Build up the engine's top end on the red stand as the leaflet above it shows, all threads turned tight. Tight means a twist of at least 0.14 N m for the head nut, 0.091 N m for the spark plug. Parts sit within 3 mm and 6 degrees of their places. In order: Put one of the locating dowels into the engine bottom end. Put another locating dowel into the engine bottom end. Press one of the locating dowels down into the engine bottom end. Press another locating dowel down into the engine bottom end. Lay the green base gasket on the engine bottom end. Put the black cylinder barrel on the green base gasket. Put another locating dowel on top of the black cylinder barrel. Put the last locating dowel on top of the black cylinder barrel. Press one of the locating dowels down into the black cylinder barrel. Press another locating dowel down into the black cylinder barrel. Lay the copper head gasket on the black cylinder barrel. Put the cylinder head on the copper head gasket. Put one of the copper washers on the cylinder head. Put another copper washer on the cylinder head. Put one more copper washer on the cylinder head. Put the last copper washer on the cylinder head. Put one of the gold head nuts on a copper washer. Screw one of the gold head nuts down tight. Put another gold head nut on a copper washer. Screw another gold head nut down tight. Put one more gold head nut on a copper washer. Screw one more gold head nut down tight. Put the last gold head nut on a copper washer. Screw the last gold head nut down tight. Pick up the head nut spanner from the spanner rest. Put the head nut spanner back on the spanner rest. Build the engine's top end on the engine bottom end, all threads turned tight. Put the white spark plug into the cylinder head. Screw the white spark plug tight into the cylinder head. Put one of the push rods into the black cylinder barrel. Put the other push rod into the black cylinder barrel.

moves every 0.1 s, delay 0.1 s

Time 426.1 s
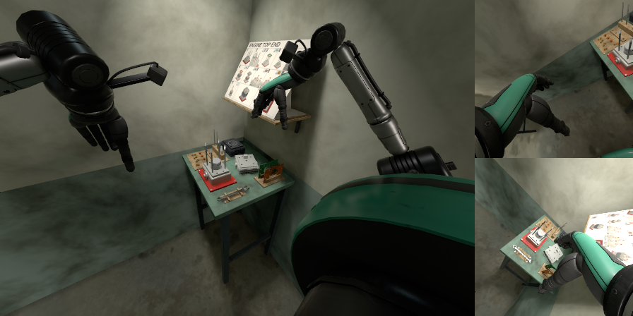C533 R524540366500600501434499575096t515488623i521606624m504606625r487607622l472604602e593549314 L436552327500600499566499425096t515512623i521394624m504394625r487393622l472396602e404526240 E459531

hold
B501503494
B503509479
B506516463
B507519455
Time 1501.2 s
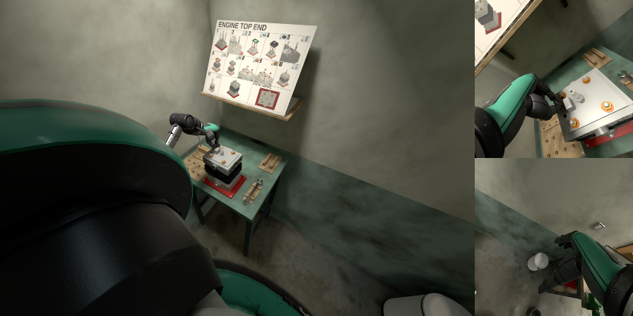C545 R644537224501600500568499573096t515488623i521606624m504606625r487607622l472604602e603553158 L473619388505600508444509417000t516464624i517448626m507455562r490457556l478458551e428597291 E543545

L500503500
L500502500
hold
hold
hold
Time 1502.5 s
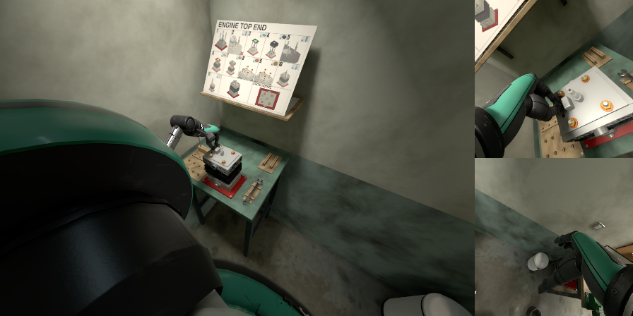C545 R644537224501600500568499573096t515488623i521606624m504606625r487607622l472604602e603553158 L473620388505600508444509417000t515466624i517449625m507455562r489457555l478458551e428597290 E543545

Lt500501500m500502507r500501505l501502505
Lt500499500i499493499m500501508r500501505l501502506
Lt500499500m500500506l501502503
L500498500m500500504r500500502l500501502
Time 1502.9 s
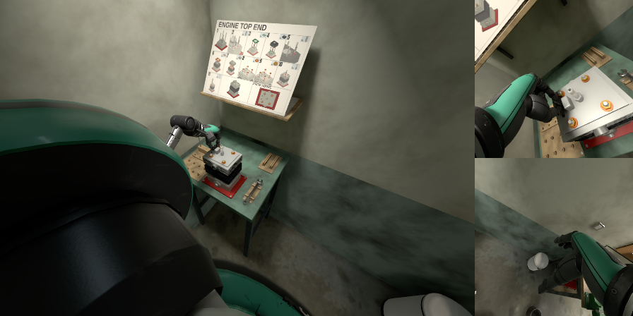C545 R644537224501600500568499573096t515488623i521606624m504606625r487607622l472604602e603553158 L473620388505600508444509417004t515468624i516441625m507457569r489458560l479460556e428597290 E543545

L500497500r500500502l500500502
L500493500m500500502l500500502
L500489500r500500502
L500483500l500500501
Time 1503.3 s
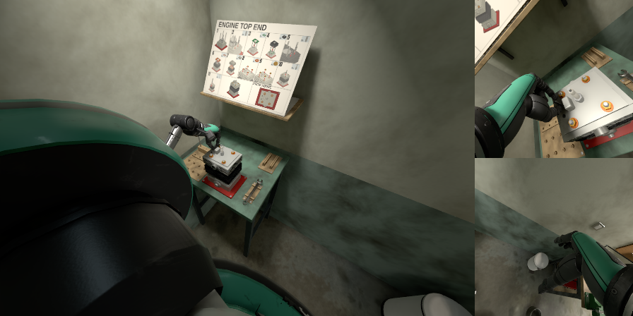C545 R644537224501600500568499573096t515488623i521606624m504606625r487607622l472604602e603553158 L473619388505600508444509417004t515467624i515439625m507457573r489458563l479461558e428597291 E543545

L500479500
L500479500r500501501
L500484500
L500490500
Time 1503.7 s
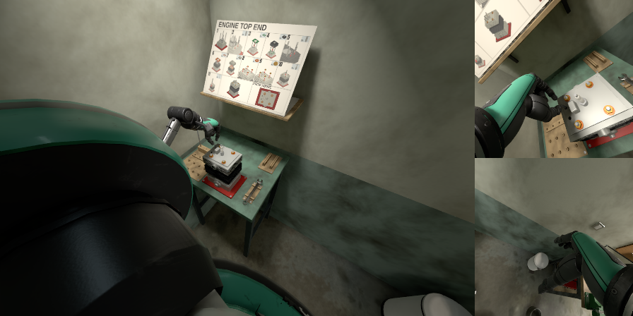C545 R644537224501600500568499573096t515488623i521606624m504606625r487607622l472604602e603553158 L473611388505600508444510417004t515467624i515439625m507457574r490459565l478461559e427595293 E543545

Lr500501501
hold
hold
hold
hold
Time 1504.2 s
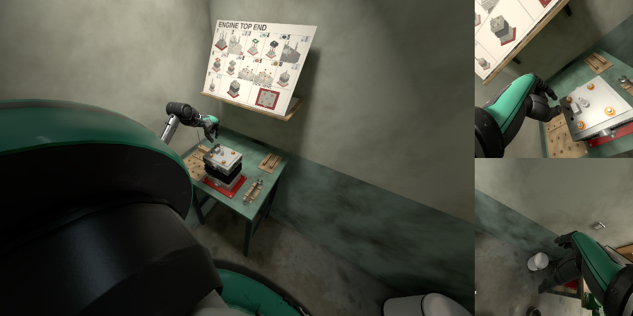C545 R644537224501600500568499573096t515488623i521606624m504606625r487607622l472604602e603553158 L473609388505600508444509417004t515467624i515439625m507457574r490460566l478461559e427595294 E543545

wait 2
L495501507500499502500t500504500i500496500
L490503515501498503500
L484506526502497505500
L479510533503496507500
L476511539503496508500t500501500
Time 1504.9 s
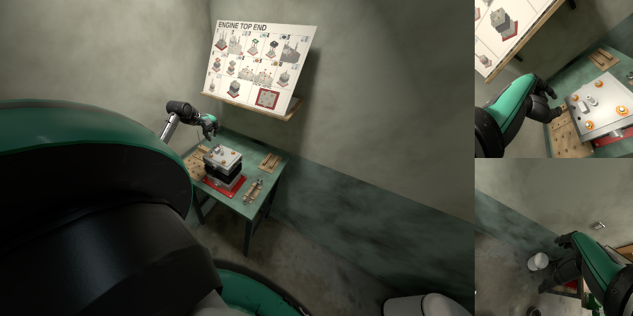C545 R644537224501600500568499573096t515488623i521606624m504606625r487607622l472604602e603553158 L469610394501600509446508416010t515471624i516436625m507456574r490460566l478461559e427593298 E543545

L475511539503496508500
L475510540504495509500
L475510539504495509500
L475510540504495508500
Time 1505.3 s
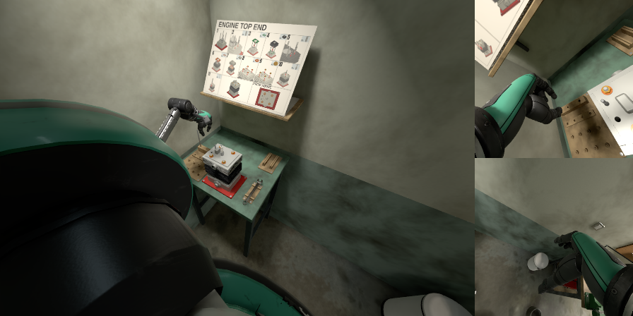C545 R644537224501600500568499573096t515488623i521606624m504606625r487607622l472604602e603553158 L459615410489599512450505413011t515472624i516435625m507456574r490460566l478461559e428588306 E543545

L475511540504495508500
L476511539504496508500
L477512537504496508500
L481514530503496507500
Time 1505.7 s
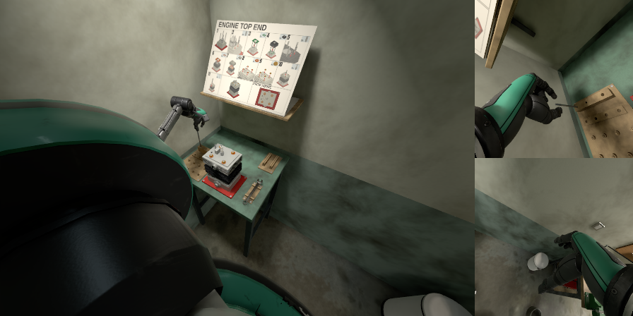C545 R644537224501600500568499573096t515488623i521606624m504606625r487607622l472604602e603553158 L448619426477596516456504411011t515472624i516435625m507456574r490460566l478461559e431582317 E543545

L487516521502497505500
L494514510
L499511503
L500506500
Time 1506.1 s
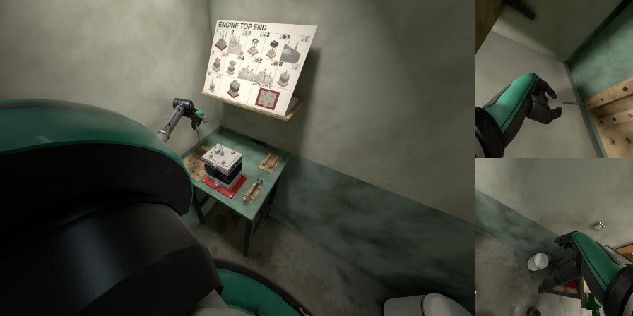C545 R644537224501600500568499573096t515488623i521606624m504606625r487607622l472604602e603553158 L442625436470594517459503409011t515472624i516435625m507456574r490460566l478461559e436577323 E543545

L500502500
L500500500
hold
hold
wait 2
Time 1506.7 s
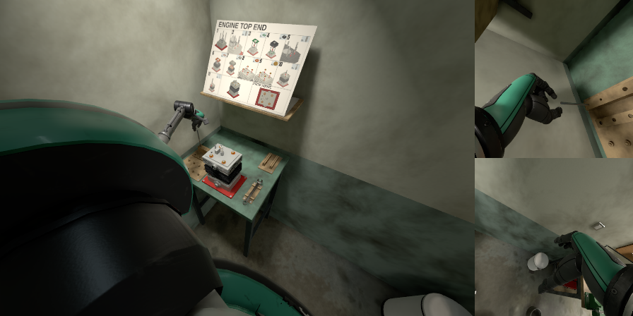C545 R644537224501600500568499573096t515488623i521606624m504606625r487607622l472604602e603553158 L442627436470594517459503409011t515472624i516435625m507456574r490460566l478461559e437578323 E543545

L500501500
L500503500
L500506500
L501508500501501500500
L501509499
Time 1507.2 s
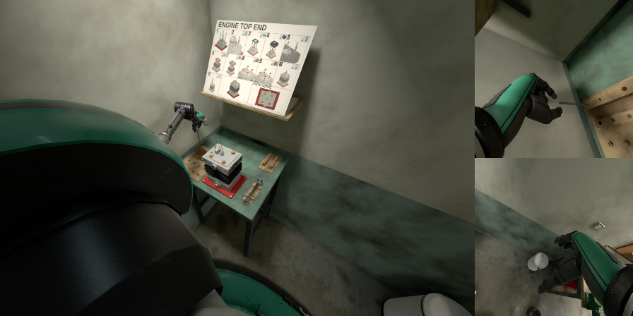C545 R644537224501600500568499573096t515488623i521606624m504606625r487607622l472604602e603553158 L442629436470594517459504409011t515472624i516435625m507456574r490460566l478461559e437578323 E543545

L500509499
L500507500
L501505500
hold
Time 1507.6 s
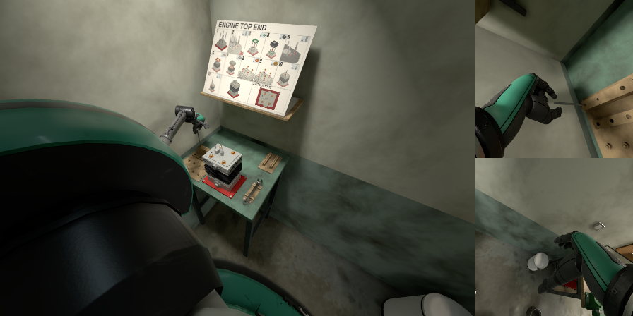C545 R644537224501600500568499573096t515488623i521606624m504606625r487607622l472604602e603553158 L442632436470594518458504409011t515472624i516435625m507456574r490460566l478461559e438579323 E543545

hold
Lt500497500i500502500
Lt500495500i500504500
Lt500495500i500504500
Lt500496500i500505500
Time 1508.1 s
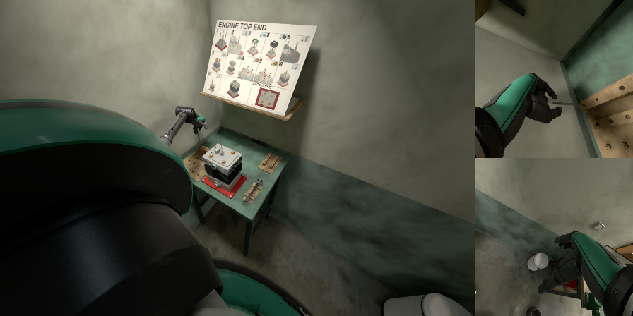C545 R644537224501600500568499573096t515488623i521606624m504606625r487607622l472604602e603553158 L442632436470594518458504409007t515469624i516437625m507456574r490460566l478461559e438579323 E543545

Lt500496500i500505500
Lt500496500i501505500
Lt500496500i501505500
Lt500496500i501505500
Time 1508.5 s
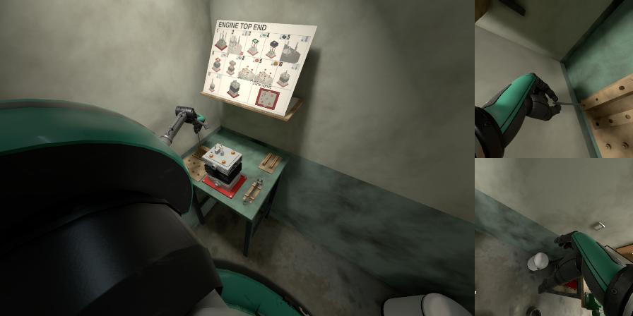C545 R644537224501600500568499573096t515488623i521606624m504606625r487607622l472604602e603553158 L442632436470594518458504409000t515464624i516443626m507456574r490460566l478461559e438579323 E543545

Lt500499500
Lt500496498i500505498r500500499
Lt501491496i501508496m500500497r500500497l501499498
Lt501489496i501508496
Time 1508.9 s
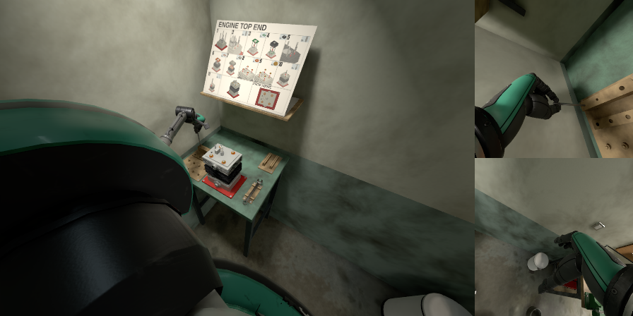C545 R644537224501600500568499573096t515488623i521606624m504606625r487607622l472604602e603553158 L443632436470594518458504409000t515463625i516446626m507456574r490460566l478461559e438579323 E543545

Li501509497m500500497r500500497l501499497
Li502509497m500500497r500500497
Li502510496m500500497l500500498
L500497500t501490497m500500497r500500497l500500498
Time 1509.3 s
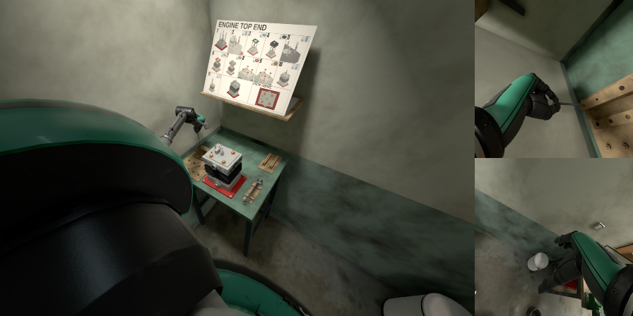C545 R644537224501600500568499573096t515488623i521606624m504606625r487607622l472604602e603553158 L442632436470594518458504409000t515461624i516446625m507456570r490460562l479460556e438579323 E543545

L500494500m500500497l500500498
L499490500t501489497m500500497r500499497l500499498
L499486499m500500497l500499498
L500483500
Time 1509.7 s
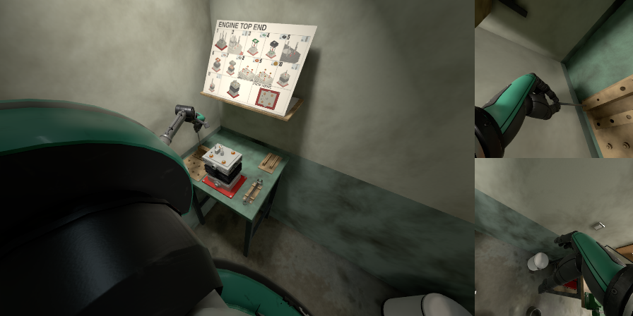C545 R644537224501600500568499573096t515488623i521606624m504606625r487607622l472604602e603553158 L442630436470594518458504409000t515461624i517446625m507456566r490460559l478460554e437579323 E543545

L500482500i501510496m500499498r500499498l500499498
L500481500
L500481500
L500484500t502490496m500500499r500498499
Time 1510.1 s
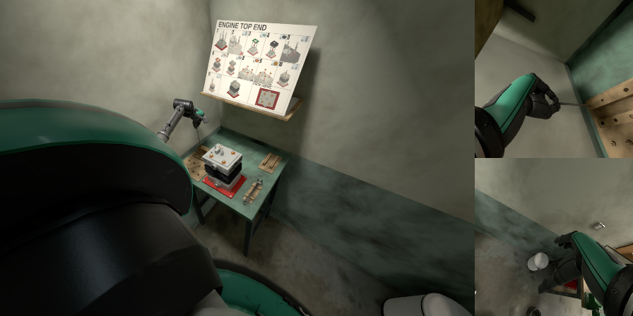C545 R644537224501600500568499573096t515488623i521606624m504606625r487607622l472604602e603553158 L442623436470594518458504409000t515461624i516446625m507455564r490458556l478458551e435578323 E543545

L500488500
hold
L500497500
L500499500
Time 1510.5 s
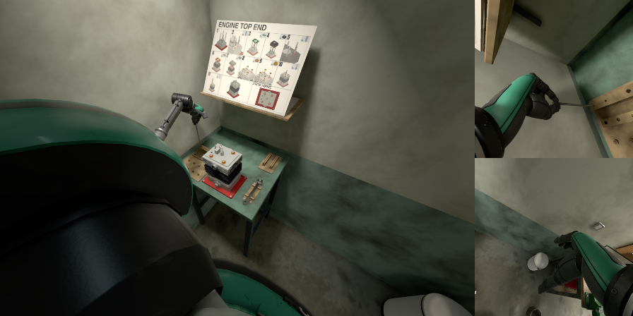C545 R644537224501600500568499573096t515488623i521606624m504606625r487607622l472604602e603553158 L442618436470594518458504409000t515461624i516446625m507455563r490457556l478458551e435577323 E543545

hold
hold
hold
hold
